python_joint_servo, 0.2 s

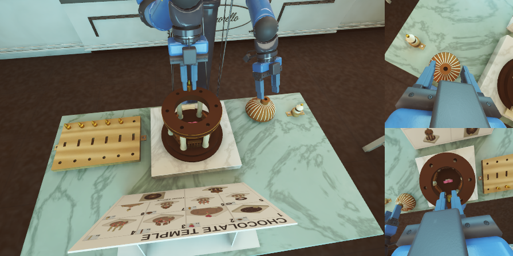R joints -29 10 118 -6 -114 16, 461 -28 256, 25 4 -97, 17 -99 0, 15. L joints 0 -32 123 -17 -63 34, 336 272 104, 46 26 -85, 50 -87 0, 63. Torso joints 832. Base. Camera 846 -6 635, -53 -2 -85, -4 100 1
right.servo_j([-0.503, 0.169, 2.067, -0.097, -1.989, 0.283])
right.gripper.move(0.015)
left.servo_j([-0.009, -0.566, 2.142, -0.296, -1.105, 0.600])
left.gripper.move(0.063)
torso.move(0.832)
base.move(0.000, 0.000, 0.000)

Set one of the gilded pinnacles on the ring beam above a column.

right.servo_j([-0.604, 0.252, 1.957, -0.117, -1.967, 0.375])
right.gripper.move(0.010)
left.servo_j([0.015, -0.577, 2.132, -0.296, -1.068, 0.582])
